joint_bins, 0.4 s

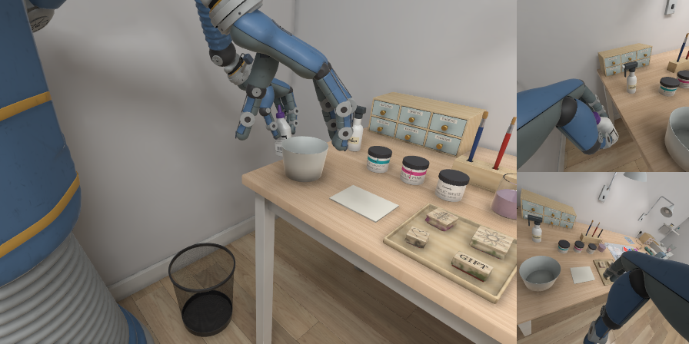R joints 131 0 48 98 87 48 -83, 689 73 970, 0 0 -100, 100 0 0, 154, tips 26 -17 196, 37 167 199, 7 168 200, -22 168 194. L joints 123 -3 -32 116 -30 38 79, 675 509 817, 27 -26 -93, -72 -70 -1, 34, tips 26 -41 198, 37 -102 200, 7 -101 199, -22 -96 194. Torso joints 207. Camera 678 -519 1186, -8 88 -46, 100 9 0

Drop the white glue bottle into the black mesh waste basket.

128 128 128 128 128 128 128 255 128 128 128 128 128 128 128 128 128 128 128 128 91 122 131 140 162 167 113 32 129 127 128 128 128 128 128 128 128 128 128 128 129
